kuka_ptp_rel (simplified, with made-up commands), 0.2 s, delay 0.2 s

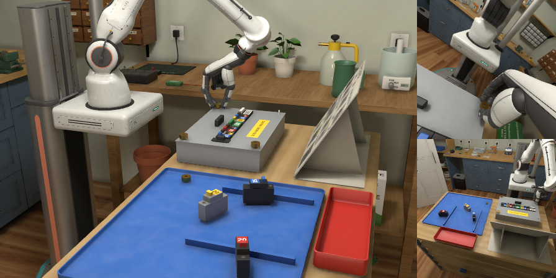R joints -19 24 107 -17 102 166, 414 158 94, -1 0 -100, -100 8 1, 17, tips 21 48 176, 34 86 178, 9 86 177, -14 57 91, -30 56 82. Torso joints 578. Base. Camera 953 -1416 599, -32 88 -36, 94 34 -2

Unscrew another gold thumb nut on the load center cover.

PTP_REL {A1 -5.74, A2 -1.06, A3 1.62, A4 -9.71, A5 -0.71, A6 -11.89}
GRIP(2.2)
SET_thumb({thumb_x 0.2, thumb_y 2.3, thumb_z -1.3})
SET_index({index_x -0.2, index_y -1.9, index_z -0.9})
SET_middle({middle_x 0.0, middle_y -1.7, middle_z -0.2})
SET_ring({ring_x 0.0, ring_y 1.1, ring_z -2.2})
SET_little({little_x -0.8, little_y 0.5, little_z -1.3})
